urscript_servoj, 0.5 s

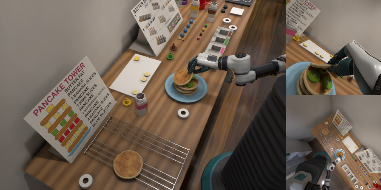R joints -30 21 121 -46 -44 71, 362 -368 988, 49 -29 -82, 71 -41 57, 0, tips 14 36 126, 24 49 125, 7 51 127, -10 40 64, -21 39 58. Torso joints 455. Base. Camera 658 367 1760, -5 -63 -77, -99 13 -4
servoj([-0.5237, 0.3614, 2.1171, -0.8040, -0.7676, 1.2328])
rq_move(255)
set_thumb([0.014, 0.036, 0.126])
set_index([0.024, 0.049, 0.125])
set_middle([0.007, 0.051, 0.127])
set_ring([-0.010, 0.040, 0.064])
set_little([-0.021, 0.039, 0.058])
set_torso([0.455])
set_base([0.000, 0.000, 0.0000])

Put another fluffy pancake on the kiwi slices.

servoj([-0.5948, 0.3042, 2.0294, -1.0024, -0.6597, 1.4105])
set_thumb([0.015, 0.044, 0.124])
set_middle([0.006, 0.046, 0.125])
set_little([-0.021, 0.039, 0.059])
set_base([0.000, 0.000, -0.0002])
